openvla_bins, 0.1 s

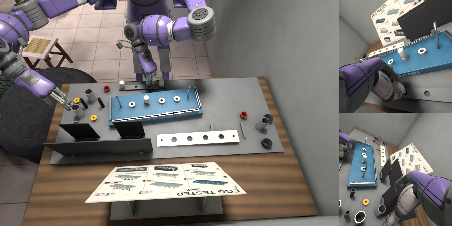R -404 -49 671, -1 49 87, 88 42 -23, 96, tips 15 -12 123, 23 106 124, 6 106 125, -10 40 66. L -105 -166 914, -1 50 87, -55 -73 41, 19, tips 15 -29 124, 24 -63 125, 6 -64 125, -10 -41 60. Base. Camera 797, 1 -49 -87

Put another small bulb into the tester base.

128 128 128 128 128 128 255 128 128 128 128 128 128 128 128 128 128 128 128 131 128 119 128 128 128 11 128 128 128 128 128 128 128 129 128 128 128 128 128 128 128
